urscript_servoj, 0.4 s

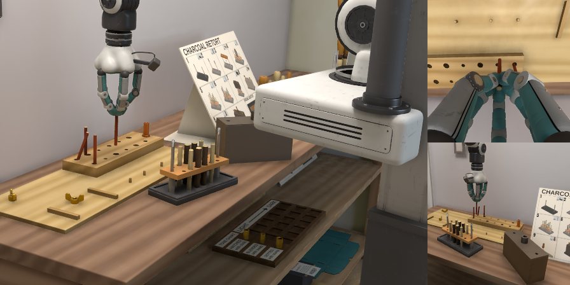R joints -8 42 91 0 46 -40, 647 81 164, 1 0 -100, 68 74 0, 3, tips 0 -8 147, 9 -3 147, 6 8 148, -5 8 147, -8 -3 147. Torso joints 745. Base. Camera -531 1188 580, 60 -75 -29, -77 -64 6
servoj([-0.1363, 0.7416, 1.5845, -0.0020, 0.8079, -0.6920])
rq_move(250)
set_thumb([0.000, -0.008, 0.147])
set_index([0.009, -0.003, 0.147])
set_middle([0.006, 0.008, 0.148])
set_ring([-0.005, 0.008, 0.147])
set_little([-0.008, -0.003, 0.147])
set_torso([0.745])
set_base([0.000, 0.000, 0.0000])

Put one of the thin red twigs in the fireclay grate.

servoj([-0.1489, 0.5091, 1.9130, 0.0000, 0.7207, -0.7563])
rq_move(255)
set_thumb([0.000, -0.001, 0.143])
set_index([0.000, 0.000, 0.141])
set_middle([-0.001, -0.001, 0.141])
set_ring([0.000, 0.000, 0.141])
set_little([0.002, 0.001, 0.141])
set_base([0.000, 0.000, -0.0003])
